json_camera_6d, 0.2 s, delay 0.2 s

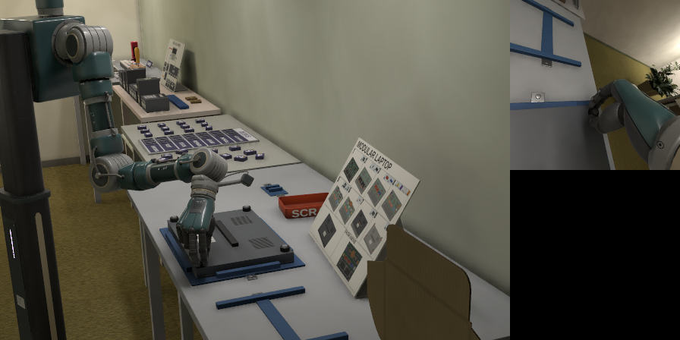R -119 204 1666, 3 97 25, -28 25 -93, 15, tips 13 32 124, 23 59 125, 8 66 126, -10 43 56, -22 42 51. Base. Camera 704, -4 -96 -28
{"arm": {"position": [-0.119, 0.204, 1.666], "rotation": [0.960, 0.040, -0.278, -0.279, 0.247, -0.928], "gripper": 0.015, "thumb": [0.013, 0.032, 0.124], "index": [0.023, 0.059, 0.125], "middle": [0.008, 0.066, 0.126], "ring": [-0.010, 0.043, 0.056], "little": [-0.022, 0.042, 0.051]}, "base": [0.000, 0.000, 0.000]}

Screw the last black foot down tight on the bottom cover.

{"arm": {"position": [-0.120, 0.204, 1.669], "rotation": [0.933, 0.071, -0.354, -0.360, 0.249, -0.899], "gripper": 0.001, "thumb": [0.016, 0.036, 0.123], "index": [0.023, 0.059, 0.125], "middle": [0.006, 0.056, 0.123], "ring": [-0.010, 0.042, 0.058], "little": [-0.021, 0.041, 0.052]}, "base": [0.000, 0.000, 0.000]}
